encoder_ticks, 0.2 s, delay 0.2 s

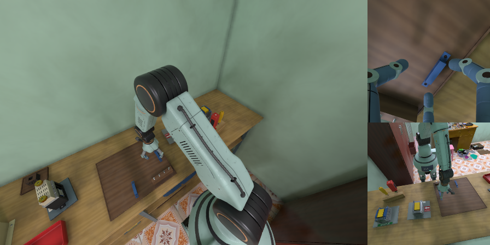R joints -12 42 108 -3 26 103, 462 95 53, 0 -1 -100, 3 -100 1, 74, tips 0 -45 146, 39 22 147, -39 22 147. Torso joints 316. Base. Camera 33 164 768, 55 -39 -73, -58 -82 0
1916,2521,3276,2011,2349,3218,74,0,-45,146,39,22,147,-39,22,147,316,0,0,2048

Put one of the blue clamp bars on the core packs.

1912,2520,3282,2030,2341,3206,74,0,-45,146,39,22,147,-39,22,147,316,0,0,2048
